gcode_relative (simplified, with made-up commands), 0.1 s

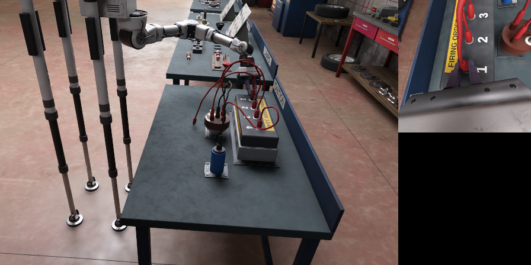R 810 -127 935, 19 -69 -70, -97 -25 -1, 18. Base. Camera 567 -1422 1502, 1 85 -53, 100 3 6

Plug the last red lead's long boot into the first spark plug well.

G91 G1 X0.3 Y-0.5 Z-5.9 A0.2 B0.2 C0.0 S0.3
